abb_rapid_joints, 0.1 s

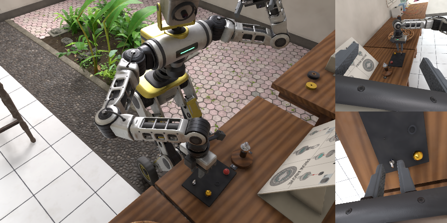R joints 83 50 -72 88 -94 100 -60, 496 -276 80, 2 5 -100, 99 12 3, 23. L joints 74 46 8 131 -72 89 3, 278 158 428, 48 -85 -19, -83 -38 -41, 110. Torso joints 313. Base. Camera 815 -620 835, -57 41 -71, 61 80 -2
T_ROB_R: MoveAbsJ [82.7,50.2,-71.5,88.3,-93.6,100.0,-59.8], vmax, fine, tool0;
T_ROB_R: g_MoveTo 22.8;
T_ROB_L: MoveAbsJ [74.1,45.6,8.0,131.0,-71.9,88.9,2.6], vmax, fine, tool0;
T_ROB_L: g_MoveTo 110.0;
Set_torso [313.3];
Set_base [0.0,0.0,0.0];

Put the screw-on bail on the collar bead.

T_ROB_R: MoveAbsJ [83.2,49.9,-72.7,87.1,-94.9,101.6,-64.8], vmax, fine, tool0;
Set_base [-0.1,0.0,0.0];
